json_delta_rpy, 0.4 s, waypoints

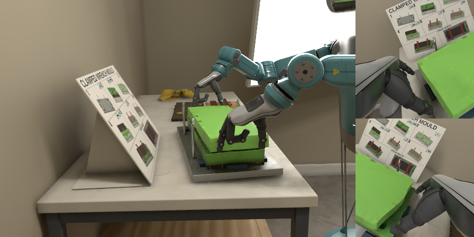R 669 -22 892, -4 34 -94, 99 15 1, 65, tips 26 -10 124, 15 98 126, 6 44 74. L 601 420 890, 7 -33 -94, -99 -15 -2, 59, tips 16 4 125, 15 -97 126, 6 -44 75. Base. Camera 693 1139 1136, 7 -97 -24, -100 -6 -5

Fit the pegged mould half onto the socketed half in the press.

{"right": {"position": {"x": 0.1, "y": -11.0, "z": 3.1}, "rotation": {"roll": -0.3, "pitch": 0.1, "yaw": 0.0}, "grip": 0.62, "thumb": {"thumb_x": -10.5, "thumb_y": 5.3, "thumb_z": 1.0}, "index": {"index_x": 0.8, "index_y": -0.2, "index_z": 0.0}, "middle": {"middle_x": 0.2, "middle_y": -0.1, "middle_z": -0.8}}, "left": {"position": {"x": -1.1, "y": 10.5, "z": 1.8}, "rotation": {"roll": 0.0, "pitch": -0.1, "yaw": 0.1}, "thumb": {"thumb_x": -0.9, "thumb_y": -0.3, "thumb_z": 0.0}, "index": {"index_x": -0.1, "index_y": 0.1, "index_z": 0.0}, "middle": {"middle_x": 0.0, "middle_y": 0.0, "middle_z": -0.6}}, "base": {"forward": 0.7, "left": -0.2, "turn_left": 0.0}}
